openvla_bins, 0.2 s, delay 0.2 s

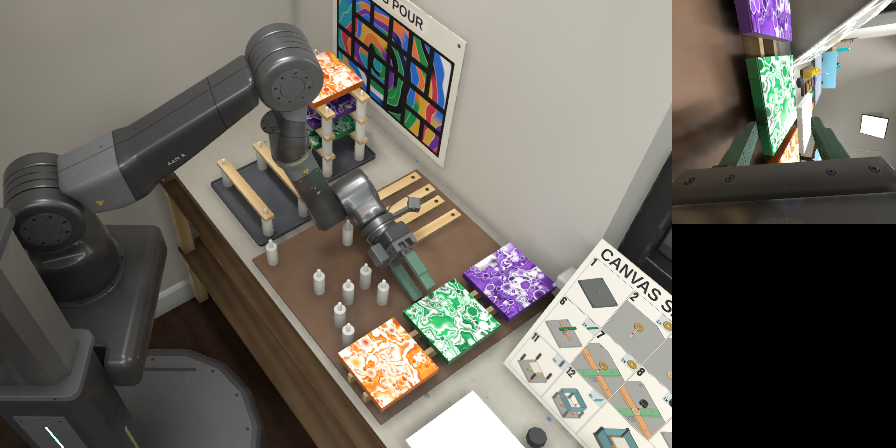R 159 120 1250, 54 81 -21, 20 -37 -91, 64. Base. Camera 1919, 0 -63 -78

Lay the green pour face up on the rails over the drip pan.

133 136 126 128 128 128 148 128 128 128
